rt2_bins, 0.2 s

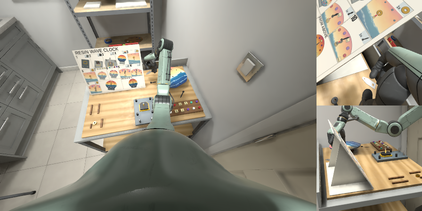R 790 30 89, -1 0 -100, 70 71 -1, 16, tips 22 31 129, 23 81 130, 8 52 89, -14 48 79. Base. Camera 99 -3 666, 53 -2 -85, -4 -100 0

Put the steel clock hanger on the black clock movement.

0 153 137 112 128 128 124 219 128 128 128 128 128 128 128 128 128 128 128 128 128 128 128
